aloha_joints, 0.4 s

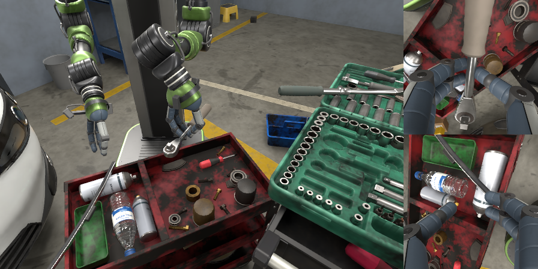R joints -22 -20 107 12 -24 148, 466 -84 699, 47 1 -88, -69 -62 -37, 37, tips 0 -28 145, 12 27 146, -12 27 146. L joints -16 2 109 -40 -99 -112, 484 180 776, 0 0 -100, 45 89 0, 6, tips 0 12 145, 12 -11 146, -12 -11 146. Torso joints 547. Camera 990 221 1205, -75 0 -66, 1 100 -1
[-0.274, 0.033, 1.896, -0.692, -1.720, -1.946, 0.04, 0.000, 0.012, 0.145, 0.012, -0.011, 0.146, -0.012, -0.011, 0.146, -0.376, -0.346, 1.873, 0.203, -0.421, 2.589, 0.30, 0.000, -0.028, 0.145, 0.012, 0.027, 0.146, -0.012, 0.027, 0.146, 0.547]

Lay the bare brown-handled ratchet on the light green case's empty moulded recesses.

[-0.113, 0.132, 2.059, -0.635, -1.793, -2.288, 0.00, 0.000, -0.011, 0.133, 0.012, 0.011, 0.135, -0.012, 0.010, 0.136, -0.376, -0.346, 1.873, 0.202, -0.421, 2.589, 0.30, 0.000, -0.028, 0.145, 0.012, 0.026, 0.146, -0.012, 0.027, 0.146, 0.548]
